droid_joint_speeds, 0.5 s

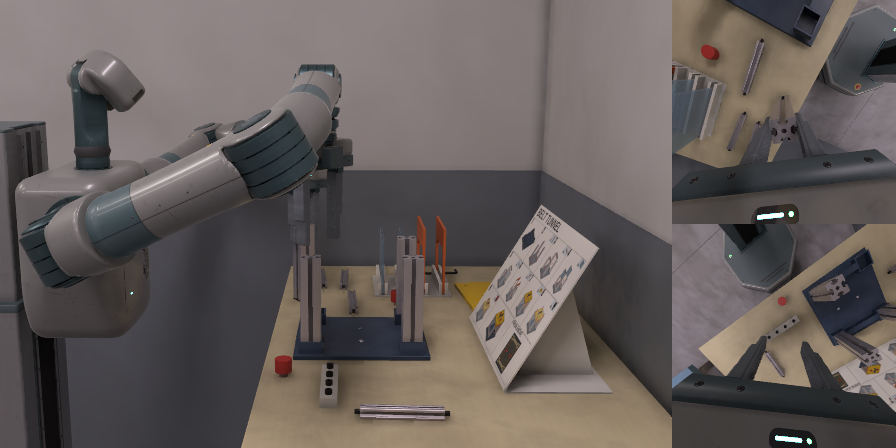R joints 115 30 -81 111 -61 101 -51, 473 -97 277, 0 0 -100, 68 73 0, 64. L joints 136 78 -118 125 107 -99 -11, 420 439 159, -1 1 -100, -83 -55 0, 40. Torso joints 552. Base. Camera 519 -1511 580, -1 98 -20, 100 1 0

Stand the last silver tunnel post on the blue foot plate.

[0.00, 0.00, 0.00, 0.00, 0.00, 0.00, 0.00, 0.50, 0.12, -0.25, 0.07, 0.00, 0.25, 0.07, -0.09, 0.77, 0.001, 0.000, 0.000, 0.000]
